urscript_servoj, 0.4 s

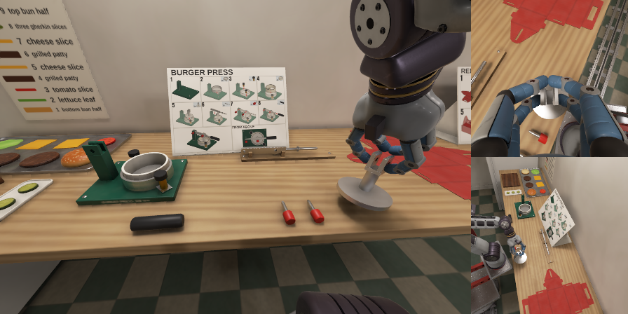R joints 24 -37 133 -31 67 155, 483 -205 133, 8 -56 -83, -99 -16 1, 0, tips 18 -8 143, 18 5 142, -18 18 147, -18 -19 147. Torso joints 176. Base. Head -21 31. Camera 333 158 291, 80 -31 -51, -36 -93 0
servoj([0.4268, -0.6388, 2.3159, -0.5413, 1.1669, 2.6989])
rq_move(255)
set_thumb([0.018, -0.008, 0.143])
set_index([0.018, 0.005, 0.142])
set_middle([-0.018, 0.018, 0.147])
set_ring([-0.018, -0.019, 0.147])
set_torso([0.176])
set_base([0.000, 0.000, 0.0000])
set_head([-0.3638, 0.5406])

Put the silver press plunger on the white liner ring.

servoj([0.2226, -0.6871, 2.3185, -0.5337, 1.2008, 2.6449])
set_thumb([0.018, -0.004, 0.141])
set_index([0.018, -0.001, 0.139])
set_middle([-0.018, -0.003, 0.138])
set_ring([-0.018, 0.003, 0.138])
